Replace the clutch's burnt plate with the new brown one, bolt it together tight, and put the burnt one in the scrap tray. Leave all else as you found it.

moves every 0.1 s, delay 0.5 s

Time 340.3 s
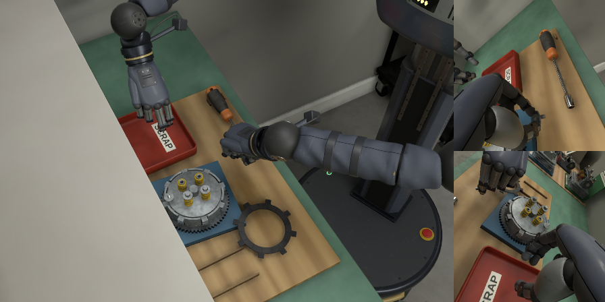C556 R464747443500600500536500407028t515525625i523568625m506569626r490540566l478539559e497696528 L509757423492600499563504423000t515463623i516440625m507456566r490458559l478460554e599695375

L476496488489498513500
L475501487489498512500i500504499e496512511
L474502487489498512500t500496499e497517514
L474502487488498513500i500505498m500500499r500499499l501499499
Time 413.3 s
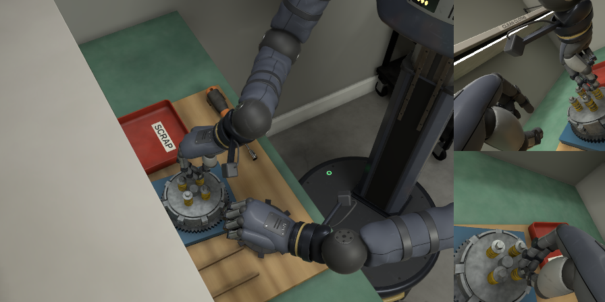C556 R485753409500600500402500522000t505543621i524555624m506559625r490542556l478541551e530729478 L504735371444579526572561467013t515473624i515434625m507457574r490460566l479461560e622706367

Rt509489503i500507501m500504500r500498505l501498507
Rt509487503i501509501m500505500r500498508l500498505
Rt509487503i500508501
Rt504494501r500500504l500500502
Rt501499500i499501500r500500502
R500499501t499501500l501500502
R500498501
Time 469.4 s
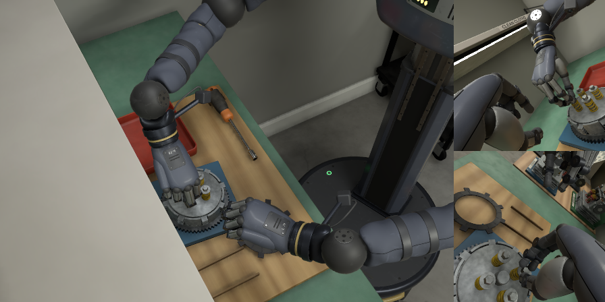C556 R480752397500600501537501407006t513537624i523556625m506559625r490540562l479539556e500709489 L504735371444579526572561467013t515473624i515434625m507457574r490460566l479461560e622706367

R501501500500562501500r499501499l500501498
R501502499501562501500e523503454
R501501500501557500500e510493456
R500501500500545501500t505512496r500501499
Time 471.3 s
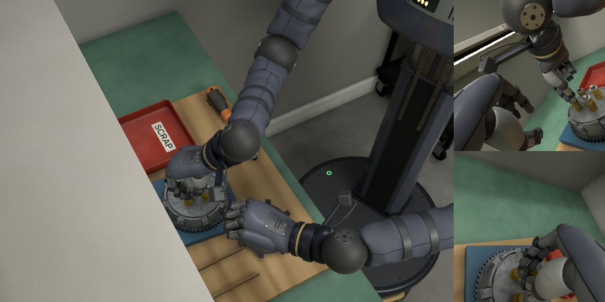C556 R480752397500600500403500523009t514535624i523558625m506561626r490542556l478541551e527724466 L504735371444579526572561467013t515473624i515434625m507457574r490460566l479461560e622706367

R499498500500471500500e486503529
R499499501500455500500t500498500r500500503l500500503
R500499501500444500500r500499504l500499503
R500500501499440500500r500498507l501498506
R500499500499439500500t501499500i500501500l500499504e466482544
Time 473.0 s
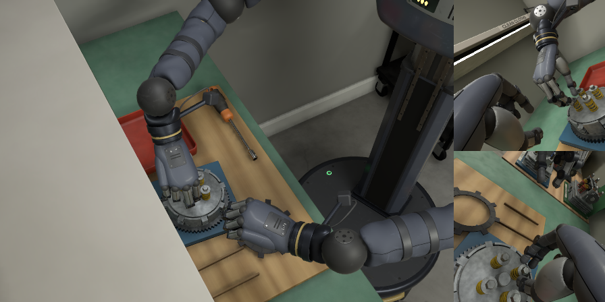C556 R480752397500600501544501410017t515531624i523563625m506563626r490540566l479540559e498707489 L504735371444579526572561467013t515473624i515434625m507457574r490460566l479461560e622706367

R500502501500532500500t499506498i500498499m500498499r500500499l500500499
R500502501500549500500t500512496i499496498m499496498r500500497l500500497
R500502501500558500500t501513496i499495498m499495498
R501501500500560500500t502513496i499495498m499493497r500500497e514530549
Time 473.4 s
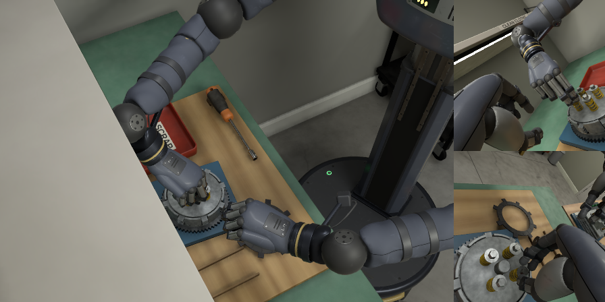C556 R480752397500600500593500463010t516533624i523559626m506559625r490540566l479540559e497697468 L504735371444579526572561467013t515473624i515434625m507457574r490460566l479461560e622706367

R502501500500558500500r500500497l501501498e530540531
R501502500500557500500m500493497l501501498e537540517
R500502500500558500500r500500497l500501498
R500502500500560501500
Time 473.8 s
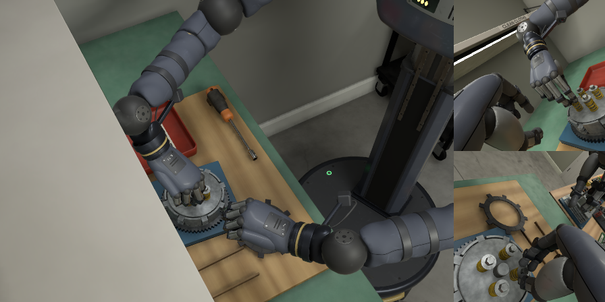C556 R480752397500600500574500432007t514535624i523557625m506558625r490540565l479540558e497703479 L504735371444579526572561467013t515473624i515434625m507457574r490460566l479461560e622706367

R500502500500562501500r500501497l500500498e538526481
R500502500500562500500
R500502501500562500500r500501498l500501498e535513460
R501502500500562500500e516499459
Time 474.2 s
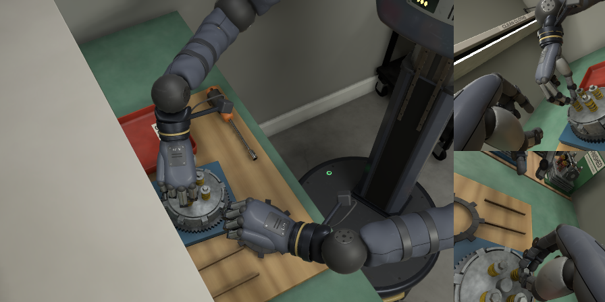C556 R480752397500600501499501400005t514536623i523555624m506559625r490540561l479540555e506717493 L504735371444579526572561467013t515473624i515434625m507457574r490460566l479461560e622706367

R501502501500557501500t501507498i499497499m500495498l500500499e500489462
R500501501500545501500t500501500i500499500m500499500l500499501
R500501501500526500500t500498500i500501500m500501500r500500501
R501499501500501500500t500497500i500503500m500503500
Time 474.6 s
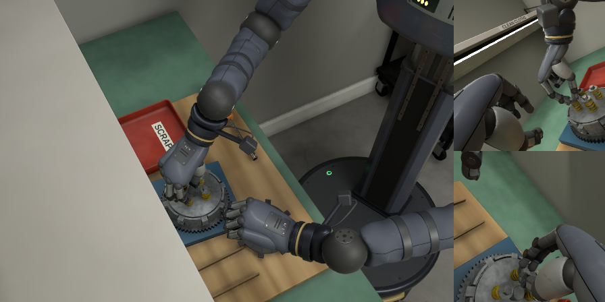C556 R480752397501600500423501436005t514537623i523556624m506559625r490541558l479541553e521727486 L504735371444579526572561467013t515473624i515434625m507457574r490460566l479461560e622706367

R500498501500476500500t500497500i500503500e488502523
R499499501500456500500t500498500
R499499501500444500500i500502500m500501500r500500501l501500501
R500499501499440500500t501498501i500502501r500499504l500500502e469490551
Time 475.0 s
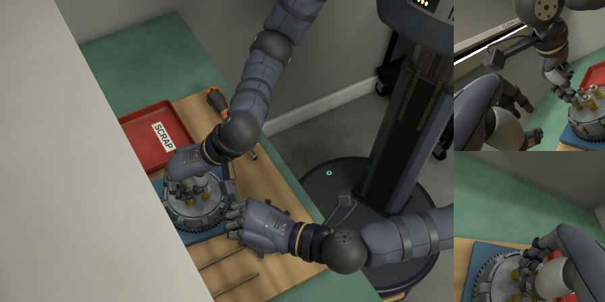C556 R480752397500600500400500510006t514537624i523556624m506559625r490541557l478541552e525725470 L504735371444579526572561467013t515473624i515434625m507457574r490460566l479461560e622706367

R500499500499440500500i500502501r500499504
R500499500499440499500i500502501r500500504
R500498500499442499500i500501500r500500503l500500502
R499498500498446499500
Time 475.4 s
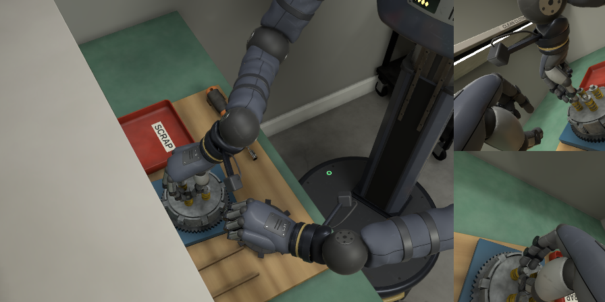C556 R480752397500600501401501483012t514534624i523559624m506562625r490541558l478541553e521725477 L504735371444579526571562467013t515473624i515434625m507457574r490460566l479461560e622706367

R499498499498448499500i500501500r500500502
R499498499499449499500t500499500l500500502
R499498499499448500500r500500502l501499503
R500499499499445500500
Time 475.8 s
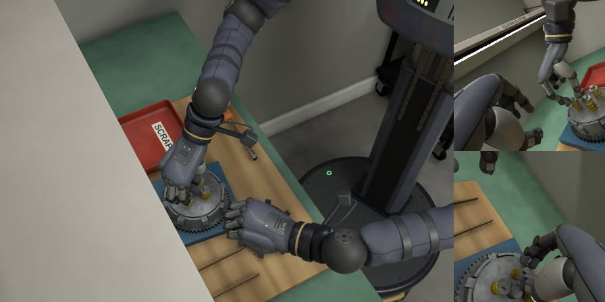C556 R480752397500600502450502413015t515532624i523561626m506563625r491540562l478541554e508718494 L504735371444579526572561467013t515473624i515434625m507457574r490460566l479461560e622706367

R500500499499442499500l501499502
R500500499499447499500t500506500i500495500m500495500
R500501500500459500500
Rt500506500i500494500m500495500
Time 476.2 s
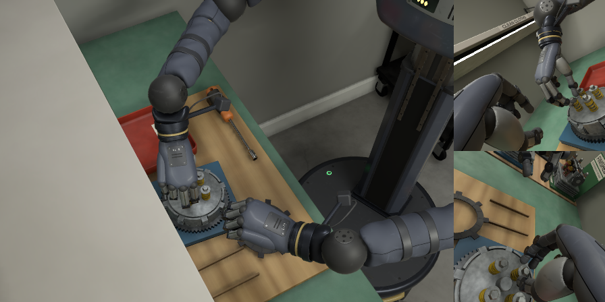C556 R480752397500600501525501403016t515531625i523562625m506563625r491540565l478541557e499709493 L504735371444579526572561467013t515473624i515434625m507457574r490460566l479461560e622706367

R501501500500505501500t500505498i500498499m500498499
R500502500500529501500t500511497i499495498m500496498r499500498l500500498
R500502501500548500500t501513496i499495498m500495498r500500497
R500502501500558500500t502513496l500500497
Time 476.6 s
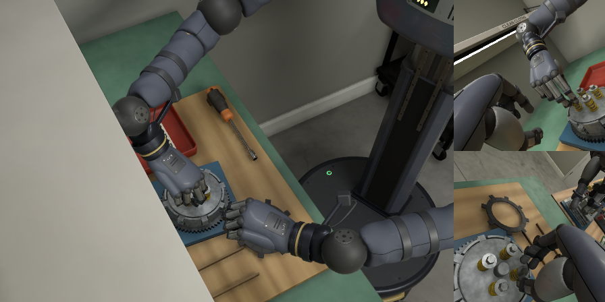C556 R480752397501600500587499450015t515532625i523562626m506562626r491540566l479539559e496699473 L504735371444579526572561467013t515473624i515434625m507457574r490460566l479461560e622706367

R502502500500559500500t502513496i499495499m500493497r500500497e512528550
R502502500499558500500t503513496r500500497l501500498e529539533
R501502500499558500500t503515495i499495498m500492496r500500497l501501498e537540519
R501502501500558500500
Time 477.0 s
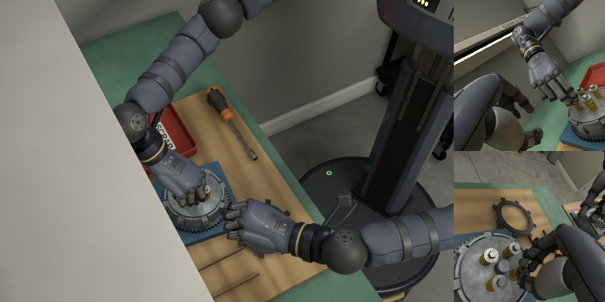C556 R480752397499600500586501449007t514534625i523556625m506558625r490540566l479539559e497700473 L504735371444579526571562467013t515473624i515434625m507457574r490460566l479461560e622706367

R501502500500559500500t504513496m499493497r500500497l500500498e534528497
R501502500500561500500m499492497l500500498
R501502500500562500500t504514495i499494498m499491496r500501497l500500498
R501502500500562500500l500501498
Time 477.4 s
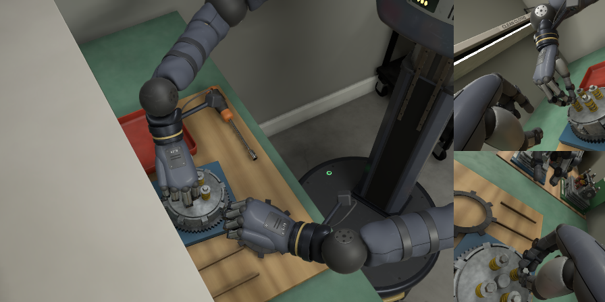C556 R480752397500600501521501402005t513536624i523555625m506558626r490540562l479539556e502712492 L504735371444579526572561467013t515473624i515434625m507457574r490460566l479461560e622706367

R501502500501562500500e520501458
R501502500501558500500t503513496r499501499e500489461
R501502500501546501500l500501499e498488467
R501502500500532501500
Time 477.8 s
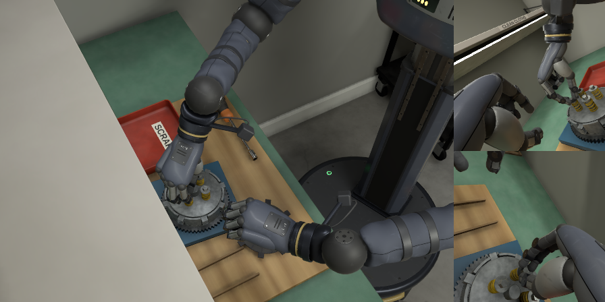C556 R480752397501600500440501420005t514537624i523556625m506559626r491540559l479540553e516725490 L504735371444579526572561467013t515473624i515434625m507457574r490460566l479461560e622706367

R501502500500517500500m500492496r500501499
hold
Rt503511496i499494498r500502499
Ri499495498
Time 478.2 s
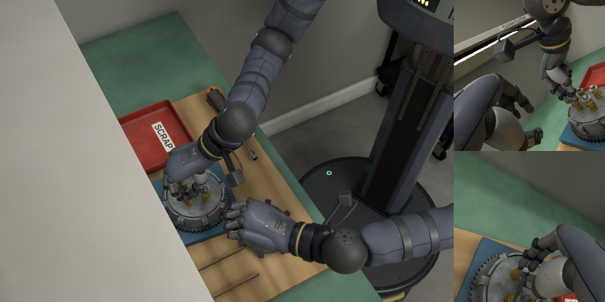C556 R480752397501600500400501494005t514538624i524556625m506559626r490541557l479541552e525726474 L504735371444579526571562467013t515473624i515434625m507457574r490460566l479461560e622706367

Rt502507498i499497499m500495498r500501500
R500501500t500502500i500499500m500499500r500499500
R500500500500497500500t500499500i500501500m500501500
R500499500500486500500t500498500i500503500m500503500r500499500
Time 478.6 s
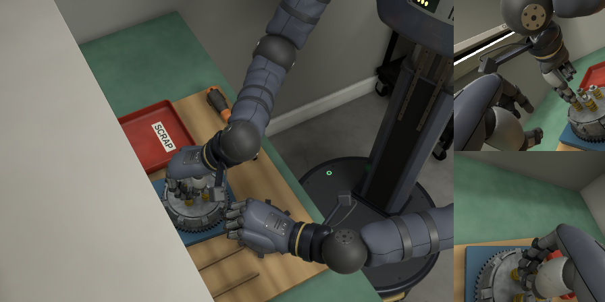C556 R480752397500600500403500523005t514538624i524556625m506559626r490542556l478542551e526724467 L504735371444579526572561467013t515473624i515434625m507457574r490460566l479461560e622706367

R500499500500472500500t500496500i500504500m500504500
R499499500500457500500t500496500i500504500m500504500e480503542
R499499501499445500500t500496500i500503500r500500502l500499501
R500499501499440500500i500502500m500501499r500499502
R500499501499440500500t501498500i500502500r500499505l500498505
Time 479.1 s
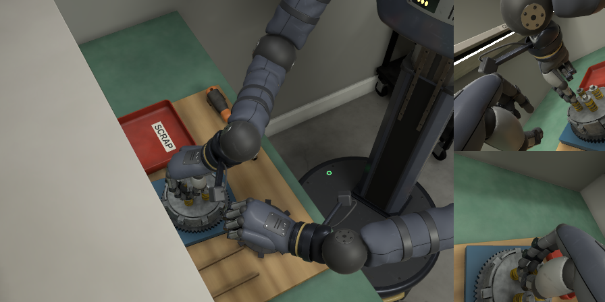C556 R480752397500600500402500522006t514537624i524556625m506559626r490542556l478542551e526724467 L504735371444579526572561467013t515473624i515434625m507457574r490460566l479461560e622706367

R500499500499442500500t501499500m500499499l500499504
R500499500499444499500m500499500l501498504
R499499500499446499500r500500502l501499504
R499499500499448499500r500500502l501500504
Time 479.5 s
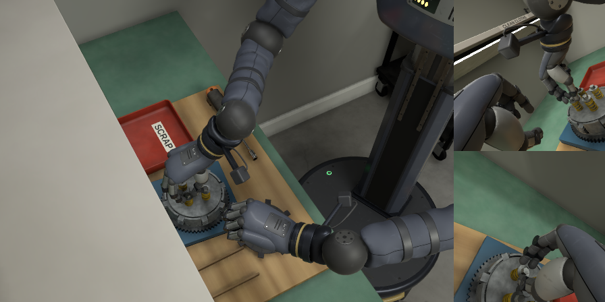C556 R480752397500600501407501464015t514532624i524561625m506564626r490542556l478542551e518725482 L504735371444579526572562467013t515473624i515434625m507457574r490460566l479461560e622706367

R499499500499449499500r500500502
R499498499499448499500r500500502
R499499499499446500500r500500502
R500499499499443500500
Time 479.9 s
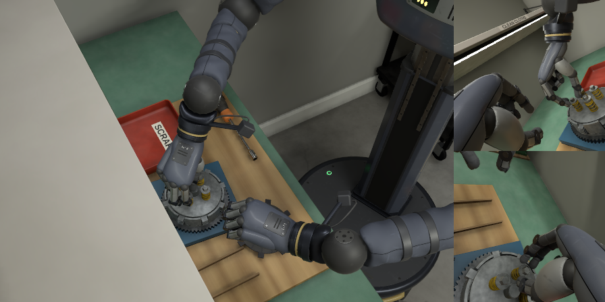C556 R480752397500600501465501406017t515531624i524563625m506563625r490541561l478539556e506716496 L504735371444579526572561467013t515473624i515434625m507457574r490460566l479461560e622706367

R500500499500445500500t500505500i500496500m500495500r500499502
R500500499500456500500
R501501500500475500500i500496500m500495500
R501501501500501500500t500501500m500499500
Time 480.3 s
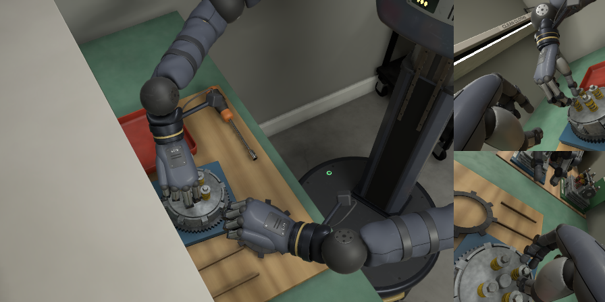C556 R480752397500600501539501408017t515531624i524563625m506563625r490541564l479539559e498707490 L504735371444579526572561467013t515473624i515434625m507457574r490460566l479461560e622706367

R500502501500525500500t500505498m500499499r500500499l500500499
R499502501500545500500t501510497i499498499m500497498r500500497l500500497e497522550
R500502501500556500500t502514495i498495498m500495497
R502501501500559500500t502509497i499497499m500495498r500500497l501500497e510527553
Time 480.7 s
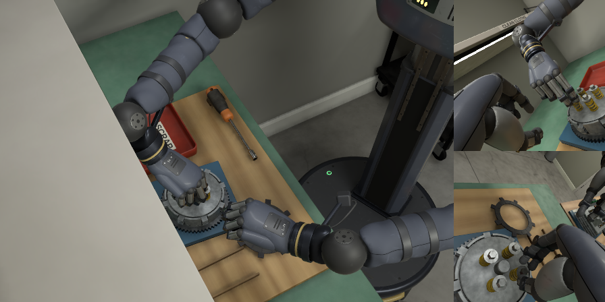C556 R480752397500600500592500460011t515534624i524560625m506559625r490540566l479539560e497698469 L504735371444579526572561467013t515473624i515434625m507457574r490460566l479461560e622706367

R503501500500558500500m500495498r500500497l501500498e527538535
R502501500500557500500t502509498l500500498e536541520
R501501500500558500500t502508498m500495498r500500497l500500498
R501501500500559500500t502506499i500501500m500496499r499501498l500501498e534529500
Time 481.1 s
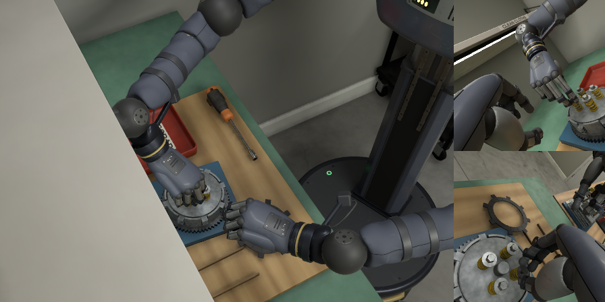C556 R480752397500600500577500437008t514535624i524558625m506558625r490540565l479539559e496702477 L504735371444579526572561467013t515473624i515434625m507457574r490460566l479461560e622706367

R501501500500561500500
R501501500500562501500t502508498i500498500m499494498r499502499
R501502499500562501500t502509497i500497499
R501502499500562500500t502511497m499493497r500501499e524505457
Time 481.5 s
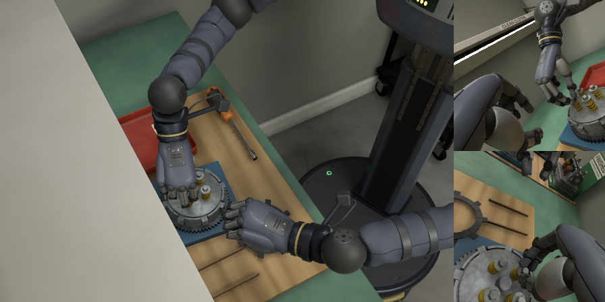C556 R480752397500600501505501400006t514536623i523556624m506559625r491540561l479539555e505715493 L504735371444579526572561467013t515473624i515434625m507457574r490460566l479461560e622706367

R501502499500560500500t502509497m500495498l500500499e503490459
R500501500501549501500t501502499i499499500m500498499l500500499e498487465
R500501500501533501500t500499500i500501500m500501500r500500501l500500501
R500500500500507500500t500497500i500502500m500503500r500500501l500500501
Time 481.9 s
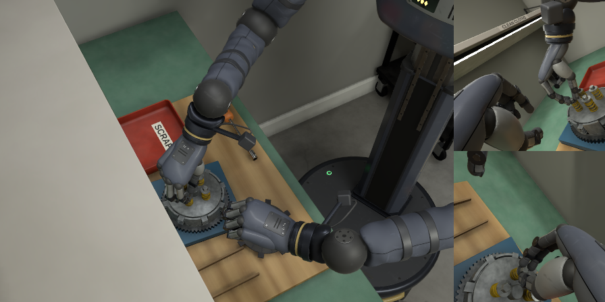C556 R480752397501600500427501432006t514537624i523557624m507559626r490541559l479541553e519726488 L504735371444579526572561467013t515473624i515434625m507457574r490460566l479461560e622706367

R500498500500483500500t501496500i500504500m500504500
R499498501500461500500
R499499501500446500500r500499501l501500501e474498549
R500500501500440500500t500498501i500502501r500499503l500500502
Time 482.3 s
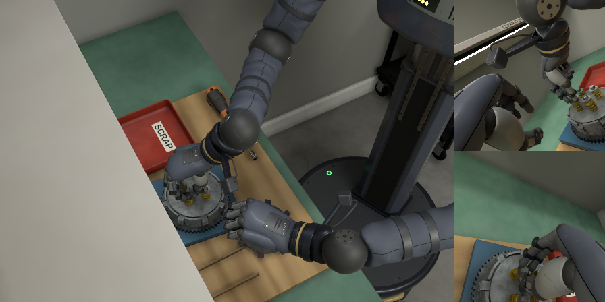C556 R480752397500600500400500507006t514537624i524557624m506559625r490541558l478541553e524725472 L504735371444579526571561467013t515473624i515434625m507457574r490460566l479461560e622706367

R500499501499439500500t501499501i500502501r500499505
R500499500499441499500l500500502
R500499500499444499500t501500500
R499498500499446499500r500500502l500500502
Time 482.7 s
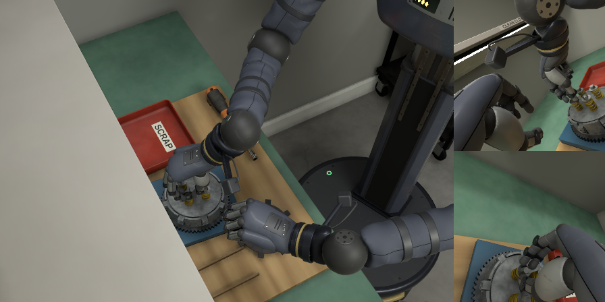C556 R480752397500600500401500490013t514533624i523560624m506563625r490541559l478541554e522725476 L504735371444579526571562467013t515473624i515434625m507457574r490460566l479461560e622706367

R499498500499448499500
R499498499499449499500
R499499499499448499500l501500501
R499499499499446500500
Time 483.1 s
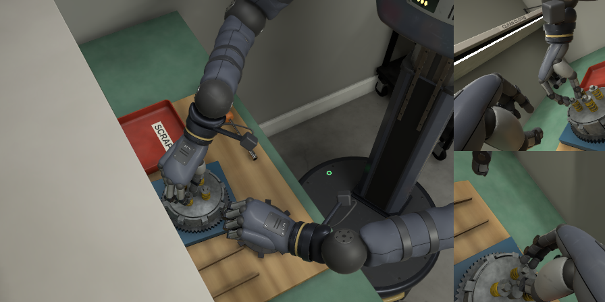C556 R480752397500600501444501417016t515531625i523562625m506563625r490540564l478540556e509719494 L504735371444579526572561467013t515473624i515434625m507457574r490460566l479461560e622706367

R500500499499443500500l500499501
R501500499499444499500t500505500i500495500m500495500l500499501
R501500500500454499500
R500501500500470500500t500505500i500495500m500495500
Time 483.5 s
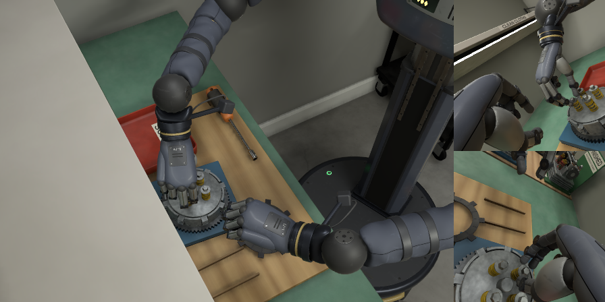C556 R480752397500600501517501402016t515531624i523562625m506563625r490540566l478540558e499709494 L504735371444579526572561467013t515473624i515434625m507457574r490460566l479461560e622706367

R500501500500495501500t500502499i500500499m500499499
R501502500500520501500t500506498i500499499m500498499r500500499l501500499
R500503501500542501500t500512495i499496498m500497497r500500497l501500497
R500502502500555500500t501514495m500496497e499524559
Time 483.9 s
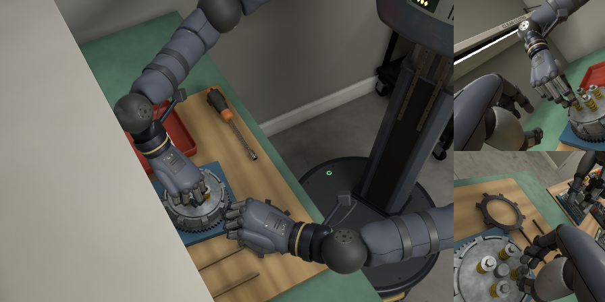C556 R480752397500600500583500444014t515532624i523561625m506562625r490540566l478540559e496700475 L504735371444579526572561467013t515473624i515434625m507457574r490460566l479461560e622706367

R501501501500559500500t502513496i499495499m500495498r500500497e505524556
R503501500500558500500r500500497l500500498e522535539
R502501499499557500500l500500498e535542523
R501501500499557500500t504513496r500500497l500501498e536536512
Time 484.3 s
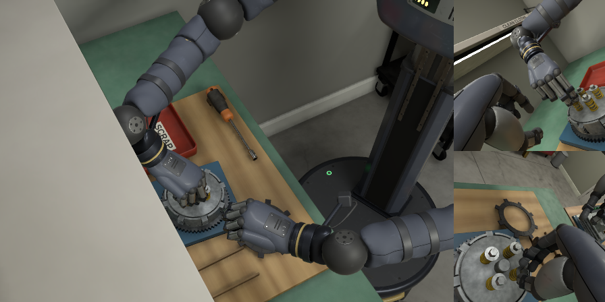C556 R480752397500600500589500455008t516534624i523557625m506558625r490540566l479539559e497699471 L504735371444579526571562467013t515473624i515434625m507457574r490460566l479461560e622706367

R501501500500559500500
R501502500500561500500r500501497l500501498
R501502500500561501500
R500502500501562501500
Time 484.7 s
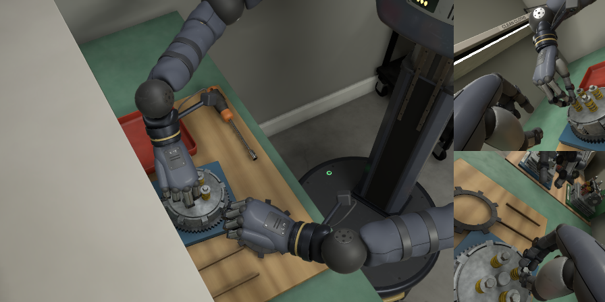C556 R480752397500600501529501404005t513537623i523556625m506559625r490540562l479540556e500710491 L504735371444579526572561467013t515473624i515434625m507457574r490460566l479461560e622706367

R501502499501562500500t503512496i499495498m500493496r500501498l500501498e528508455
R501502499501561500500e507493457
R500502500500551501500e498488463
R500501500500538501500i499494498m499491496r499502499
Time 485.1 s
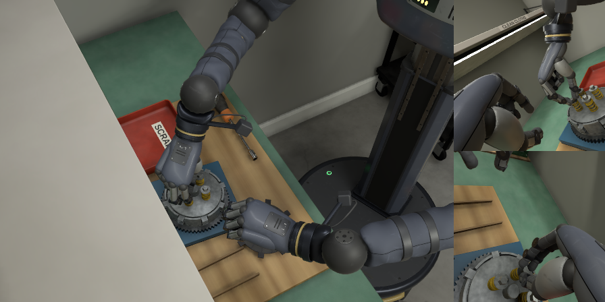C556 R480752397501600500447500415005t513537624i523556625m506559626r490540559l479541553e514723492 L504735371444579526572561467013t515473624i515434625m507457574r490460566l479461560e622706367

R500501501501522500500
R500501500501509500500
hold
hold
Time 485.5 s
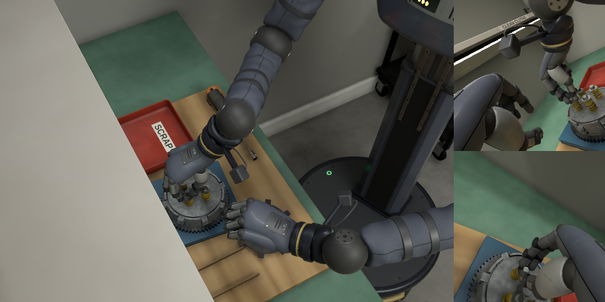C556 R480752397501600500401501487005t513538623i524557625m507560626r490541556l478542551e524726476 L504735371444579526571562467013t515473624i515434625m507457574r490460566l479461560e622706367

Rt502507498i499497499m500495498
Rt500501500i500499500m500499500
Rt500499500i500501500m500501500
Rt500498500i500503500m500503500
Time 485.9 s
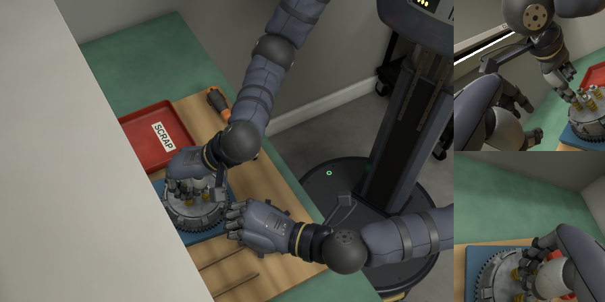C556 R480752397500600500403500523005t513538623i524556625m506559625r490543556l478542551e525724467 L504735371444579526572562467013t515473624i515434625m507457574r490460566l479461560e622706367

Rt500497500i500504500m500504500
Rt500497500
Ri500504501m500501500
hold
R500499501500496500500
R500498500500485500500
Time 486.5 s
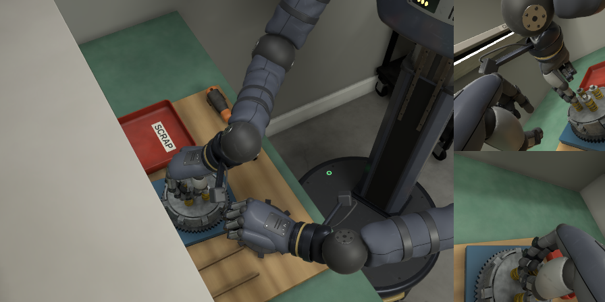C556 R480752397500600500403500523007t513536624i524557625m506560625r490543556l478542551e525724467 L504735371444579526572561467013t515473624i515434625m507457574r490460566l479461560e622706367

R499498500500471500500
R499499501500455500500t501499500r500499502l500499501e479501543
R500499501499444500500t501498501i500501500r500498506l501498505
R501499501499440499500t502498501r500499505l500498504
